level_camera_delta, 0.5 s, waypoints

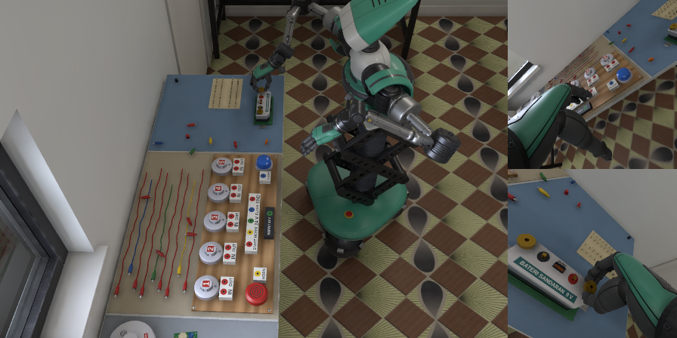R -18 1494 1722, 0 100 -1, -100 0 -2, 17, tips 17 31 124, 25 62 126, 6 64 125, -10 42 56, -22 42 51. L 191 1318 1191, 0 100 0, 100 0 -5, 96, tips 15 12 123, 21 -106 124, 4 -106 125, -13 -107 122, -28 -104 102. Base. Camera 1563, -3 77 64, 100 4 0

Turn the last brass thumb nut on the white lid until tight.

R500501501501539501485t499514495i498491497m499490496r500500500l501500500 L501500501 B500500500
